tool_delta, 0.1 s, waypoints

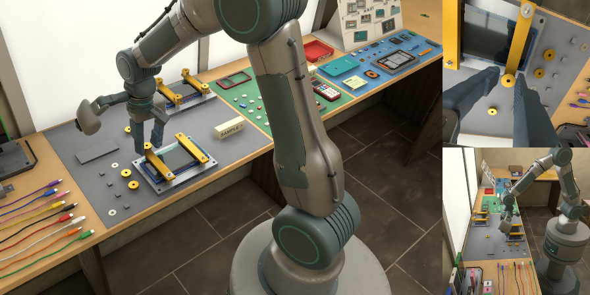R -162 700 733, -5 100 -4, -79 -6 -61, 32. Base. Camera 760, 4 68 73, 100 -6 0

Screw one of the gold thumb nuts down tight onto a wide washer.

R507498500499504441499
